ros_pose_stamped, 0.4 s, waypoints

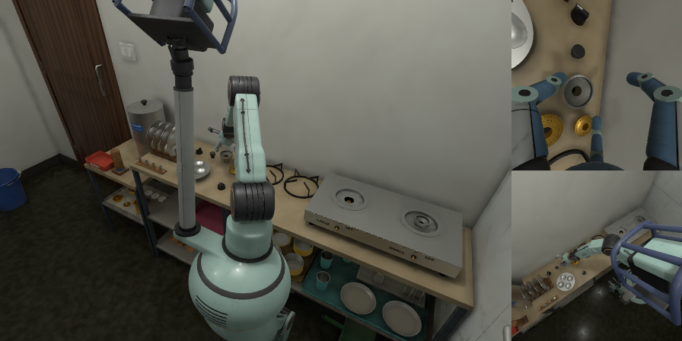R 494 482 120, 46 49 -74, 89 -32 33, 98, tips 0 -57 147, 49 29 146, -49 28 147. Base. Camera -596 -346 917, 70 41 -58, 51 -86 1
pose: {position: {x: 0.4939, y: 0.4816, z: 0.1196}, orientation: {x: -0.731, y: -0.580, z: -0.355, w: 0.053}}
gripper: {position: 0.0979}
thumb: {thumb_x: 0.0000, thumb_y: -0.0571, thumb_z: 0.1469}
index: {index_x: 0.0493, index_y: 0.0287, index_z: 0.1465}
middle: {middle_x: -0.0492, middle_y: 0.0283, middle_z: 0.1467}
base: {forward: 0.0000, left: 0.0000, turn_left: 0.000}

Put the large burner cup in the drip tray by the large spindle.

pose: {position: {x: 0.5053, y: 0.4929, z: 0.0689}, orientation: {x: -0.731, y: -0.580, z: -0.355, w: 0.053}}
gripper: {position: 0.0980}
thumb: {thumb_x: 0.0000, thumb_y: -0.0570, thumb_z: 0.1464}
index: {index_x: 0.0496, index_y: 0.0289, index_z: 0.1464}
middle: {middle_x: -0.0490, middle_y: 0.0281, middle_z: 0.1466}
base: {forward: -0.0001, left: 0.0000, turn_left: 0.000}
